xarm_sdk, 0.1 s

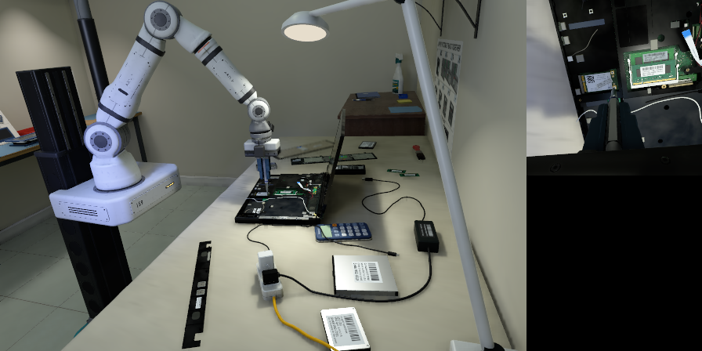R 503 208 93, 1 0 -100, 99 13 1, 11. Base. Camera 962 -798 505, -39 85 -35, 92 39 -9
arm.set_servo_cartesian([503.1, 207.6, 92.6, 179.6, 0.0, 97.4])
arm.set_gripper_position(87)
base.move(0.0, 0.0, 0.0)

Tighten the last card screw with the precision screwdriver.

arm.set_servo_cartesian([506.1, 208.9, 93.3, 179.6, 0.0, 127.4])
arm.set_gripper_position(0)
base.move(0.1, 0.0, 0.0)
